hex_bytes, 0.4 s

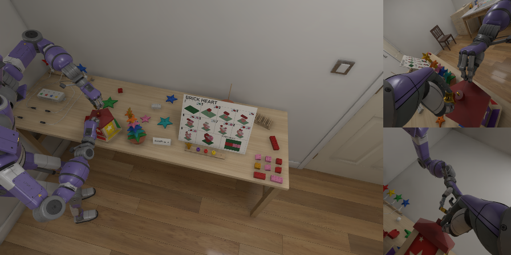R -529 999 766, 3 58 82, 1 -82 58, 0, tips 15 42 124, 24 51 125, 6 51 125, -10 41 60. L -532 956 857, 0 100 0, -88 0 48, 19, tips 15 -29 124, 24 -63 126, 6 -62 125, -10 -43 56. Base. Camera 1909, 1 80 59, 100 -2 0

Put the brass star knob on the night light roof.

7FA7FE806800800800FFF8008008008008008008008008008008008008C876B87380C8098B8F48800800800800800800800800800800800800800800800
